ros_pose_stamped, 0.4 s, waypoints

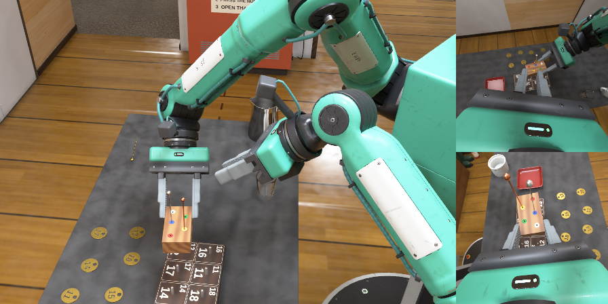R 531 -370 155, 51 49 -71, 69 -72 0, 49. L 526 -249 324, 35 -68 -64, -92 -36 -13, 20. Camera 966 165 830, -58 -54 -61, -69 72 1
right_pose: {position: {x: 0.5307, y: -0.3703, z: 0.1548}, orientation: {x: -0.858, y: -0.343, z: -0.355, w: 0.142}}
right_gripper: {position: 0.0492}
left_pose: {position: {x: 0.5257, y: -0.2489, z: 0.3235}, orientation: {x: 0.732, y: -0.534, z: 0.380, w: 0.189}}
left_gripper: {position: 0.0202}

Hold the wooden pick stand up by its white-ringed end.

right_pose: {position: {x: 0.5400, y: -0.3524, z: 0.1554}, orientation: {x: -0.856, y: -0.344, z: -0.358, w: 0.144}}
right_gripper: {position: 0.0397}
left_pose: {position: {x: 0.5379, y: -0.2774, z: 0.2833}, orientation: {x: 0.733, y: -0.533, z: 0.378, w: 0.185}}
